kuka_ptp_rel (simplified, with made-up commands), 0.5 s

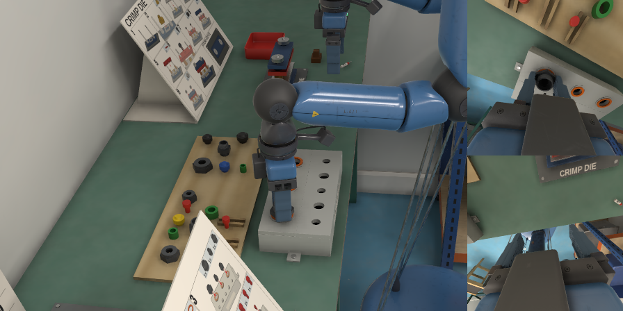R joints -14 -16 130 0 -114 14, 315 -159 130, 0 0 -100, 0 -100 0, 94. L joints 18 -8 110 0 -102 -2, 371 312 61, 0 0 -100, 27 -96 0, 38. Torso joints 810. Base. Camera 181 1307 857, 22 -80 -55, -97 -21 -8

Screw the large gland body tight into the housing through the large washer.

L: PTP_REL {A1 0.09, A2 -0.04, A3 -0.01, A4 0.17, A5 0.10, A6 -63.27}
L: GRIP(0.9)
